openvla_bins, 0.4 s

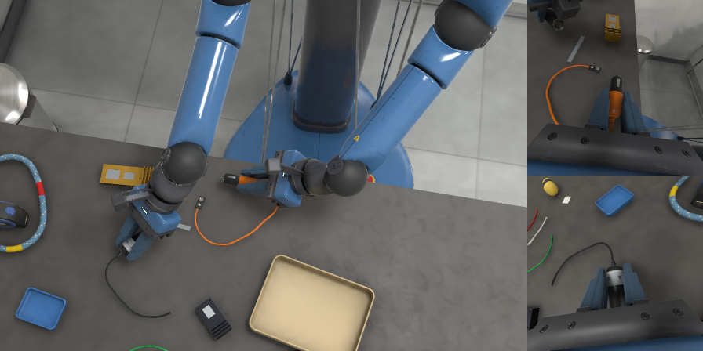R -250 132 1229, -52 69 50, -63 -71 32, 27. L -31 11 1274, -77 5 63, 22 -91 35, 22. Base. Camera 1240, 0 -36 -93

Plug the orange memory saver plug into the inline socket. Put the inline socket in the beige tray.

138 107 63 75 140 136 0 135 107 59 153 127 102 1 128 128 128
